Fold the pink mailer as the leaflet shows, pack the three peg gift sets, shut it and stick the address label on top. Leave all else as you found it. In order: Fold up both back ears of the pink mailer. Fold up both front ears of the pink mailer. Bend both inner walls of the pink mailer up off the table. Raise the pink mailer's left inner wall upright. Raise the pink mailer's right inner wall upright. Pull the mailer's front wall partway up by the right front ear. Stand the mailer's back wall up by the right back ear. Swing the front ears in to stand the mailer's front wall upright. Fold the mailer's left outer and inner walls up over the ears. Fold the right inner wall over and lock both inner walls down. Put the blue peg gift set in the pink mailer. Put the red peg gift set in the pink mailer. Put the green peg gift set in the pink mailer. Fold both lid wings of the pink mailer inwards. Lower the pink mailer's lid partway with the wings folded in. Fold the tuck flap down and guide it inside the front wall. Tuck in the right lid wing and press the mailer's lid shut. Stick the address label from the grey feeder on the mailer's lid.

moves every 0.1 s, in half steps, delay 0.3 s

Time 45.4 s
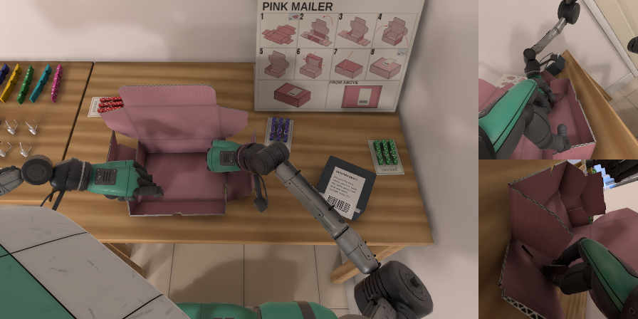C560 R493691356499586551400500499000t514538624i524551625m507550624r490543556l478542551e568650268 L449671321535593512406535504030t516484607i516421608m506457575r490460567l479461560e347619267

R497518503 L498524521e508508515
L500520537
L501512545
R500518503497500500500 L498512546
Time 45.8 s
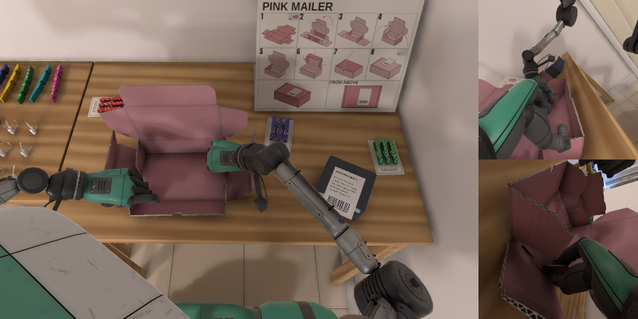C560 R493691356499586551400500499000t515538624i524551625m507550624r490543556l478542551e568650269 L448674320538592513407537505030t516484607i516421608m506457575r490460567l479461560e346620265

Rt508530485 L499514541t499503501
L499516538t499505501
R499518502498500499500 L500518537t500506501
R499520502508500499500 L500522534t501506501
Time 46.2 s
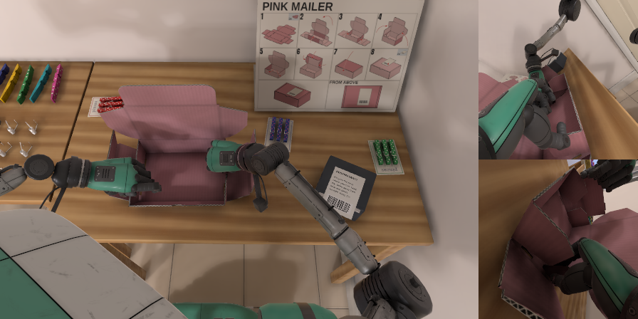C560 R493691356499586551400499500000t515538624i524551625m507550624r490543556l478542551e567650269 L448675328537592514407536505027t516481606i516421608m506457575r490460567l479461560e349621269

R500522500521498502500 L500522534t502506501
R501522498530498502500 L500524531t503505501
R501524498534498500500t504529486i495486493m498488492 L500526528t504505500
R502524501535502498500 L499528520
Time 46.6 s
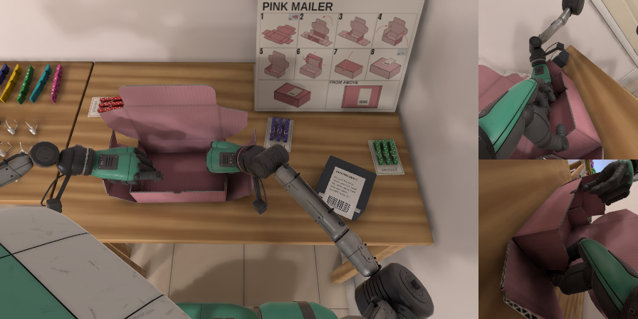C560 R493691356498582558400498499000t515539624i524551625m507550624r490543556l478542551e569650266 L448676336537592514407536505030t513484607i516421608m506457575r490460567l479461560e352624274

R500522503534504497500
R500518506529508493500t506528487i501484493m500486492 L500526506
R500516506525510492500 L500522503
L494506500
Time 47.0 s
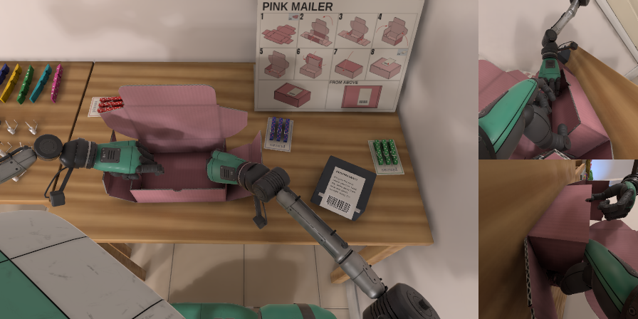C560 R493692355499565576400499499000t513540623i517552625m503551625r490543556l478542551e570653258 L448676339536592514407535505030t516484607i516421608m506457575r490460567l479461560e354625276

L483484501
L462458507498500496500e482476484
L440436515t501501499
L421428525497500500500t499498499
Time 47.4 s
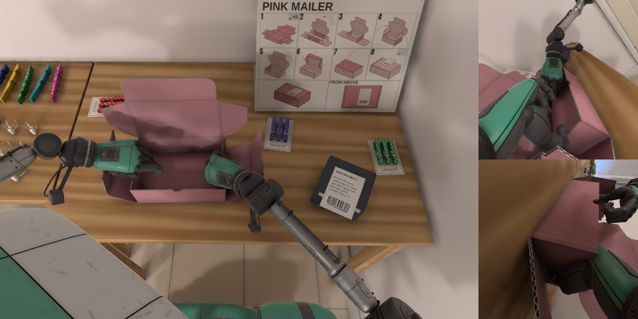C560 R492691356503559581400501503000t515540623i520552625m508551625r490543556l478542551e568656254 L446676340536592513407536505032t516487608i516421608m506457575r490460567l479461560e353625276

L409430533497500503500t499497499
L402434538497500503500
L401444534497500503500
L404476526497500503500e491480492
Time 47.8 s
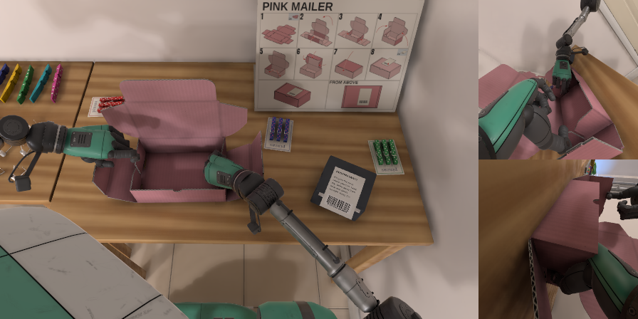C560 R492691355503559581400502503000t515539623i520552625m508551625r490543556l478542551e568656254 L434664343536592513407536505032t517486608i516421608m506457575r490460567l479461560e350619273

L414510519
L431536510
L452538504499500502500
L476526501
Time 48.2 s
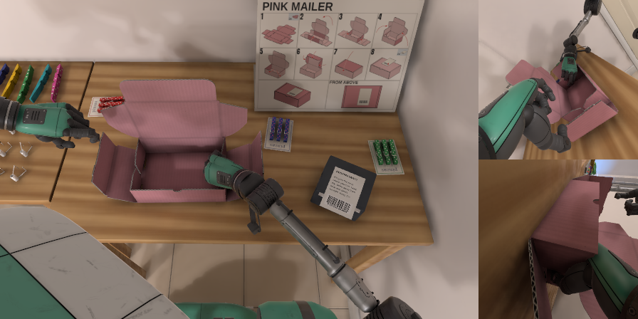C560 R492691355503559581400502503000t515539623i520552625m508551625r490543556l478542551e568656254 L414655348535593512406535504031t516485607i516421608m506457575r490460567l479461560e347615270

hold
hold
hold
hold
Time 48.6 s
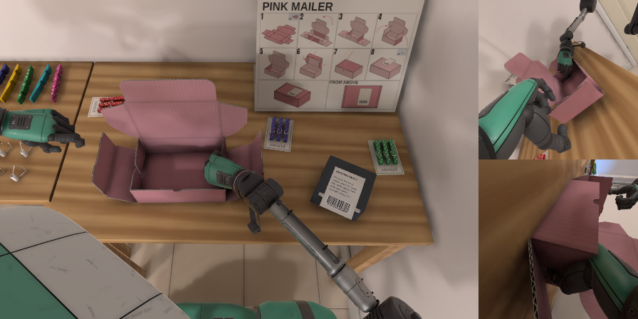C560 R492691355503559581400502503000t515539623i520552625m508551625r490543556l478542551e568656254 L405661349535593512406534504031t516485607i516421608m506457575r490460567l479461560e346615269

hold
hold
L503500503
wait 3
Lt500500501i500499502
Lt501504508i500494510m500499511r500501504l500501501
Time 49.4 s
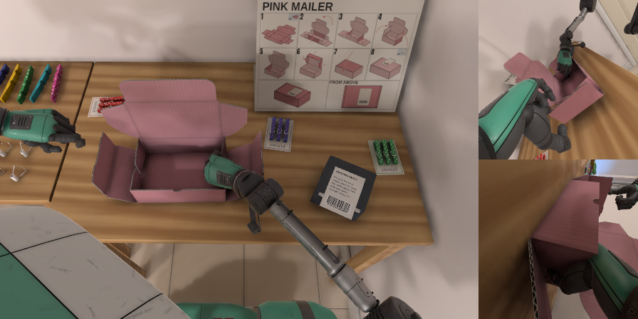C560 R492691355503559581400502503000t515539623i520552625m508551625r490543556l478542551e568656254 L406661349534593512406534504031t516485607i516421608m506457575r490460567l479461560e346615269

Lt502513515i502484516m499488532r499499525l501504512
Lt498522515i504477514m498461547r497473550l499491537
Lt498522508i504484507m498441538r497440550l495459547
Lt500515502i504493502m499448519r499440530l491437532
Lt500506499i502497499m500475503r500457506l493445508
Lt500503499m500490499r500482498l497470494
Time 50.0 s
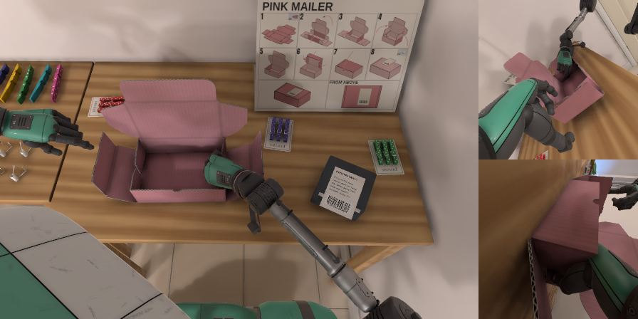C560 R492691355503559581400502503000t515539623i520552625m508551625r490543556l478542551e568656254 L406661349534593512406534504068t516501623i518400625m505436616r489451605l479462585e346615269

Lm500496500r500492499l500488494
hold
hold
hold
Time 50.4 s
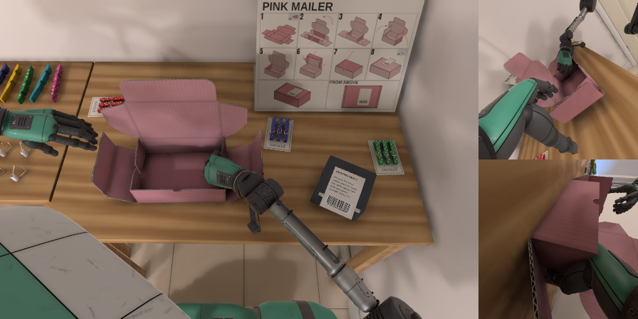C560 R492691355503559581400502503000t515539623i520552625m508551625r490543556l478542551e568656254 L406661349534593512406534504096t516511623i521395624m504396625r488395622l472400604e346615269

L502524504501500493500t500489502i500509502m500505500r500504500l500502502
L505546507500502484500t500483502i500515502m500510500r500510500l500507504
L509566508500502479500t500482501i500516501m500512500r500511500l500508505
L512568510499502476500t499487500i500511500m500512500r500511500
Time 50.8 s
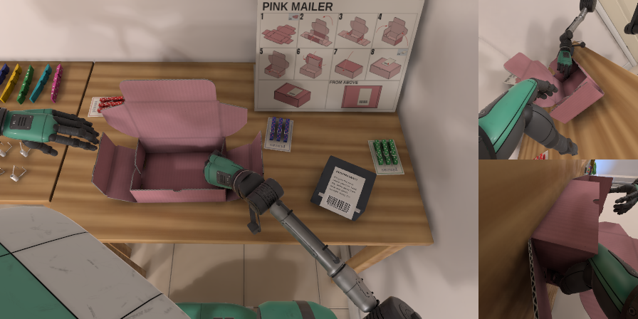C560 R492691355503559581400502503000t515539623i520552625m508551625r490543556l478542551e568656254 L406661349535593512406534504096t515512623i521395624m504394625r488393622l472396602e346615269

L529568509499502473500t499489500i500510500m500512500r500511500l501507503
L549558507499504470500i500505500m500512500r500511500l501510503
L563530506501506464500i500501500m500499500l500508502e541566516
L567500504501504462500t501489499i500503500m500499500r500506500l500507501e543568511
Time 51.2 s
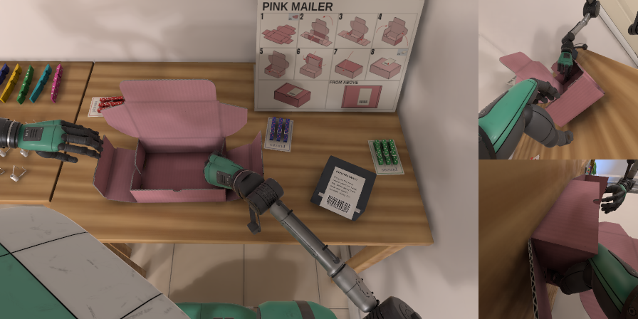C560 R492691355503559581400502503000t515539623i520552625m508551625r490543556l478542551e568656254 L408673350549587511413549505068t515492624i521412625m504408625r488406622l472405607e349622271

L574486502499504467500t501500500i500502500m500503500r500501500l499497499e543562502
L582484502500502479500t500501500i500504500m500505500r500503500l499497498e538552501
R505522504 L588496496501502493500m500505500l499492498e531544495
R505522504507500498500m497487492 L587508490499500507500t501496500i500501500m500500499r500505500e521530494
